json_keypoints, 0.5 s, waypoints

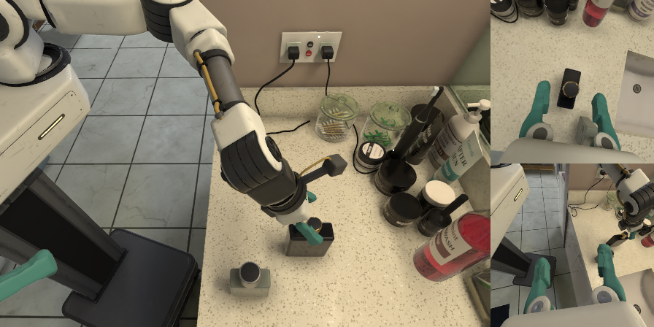R 345 -122 1249, -2 82 -57, 91 25 34, 72. L 617 123 1069, 51 18 -84, 33 -94 0, 63. Camera 594 -120 1529, -22 55 -81, 94 34 -2
{"right": {"points": [346.7, -220.6, 1316.5, 302.9, -133.3, 1233.0, 386.4, -110.2, 1264.2]}, "left": {"points": [556.9, 101.8, 1170.1, 631.2, 83.8, 1068.7, 603.7, 162.4, 1068.8]}}

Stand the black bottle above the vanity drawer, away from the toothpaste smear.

{"right": {"points": [347.1, -220.7, 1316.4, 303.4, -133.4, 1232.9, 386.8, -110.3, 1264.1]}, "left": {"points": [560.5, 103.4, 1088.2, 631.5, 96.2, 987.3, 612.4, 152.4, 987.3]}}
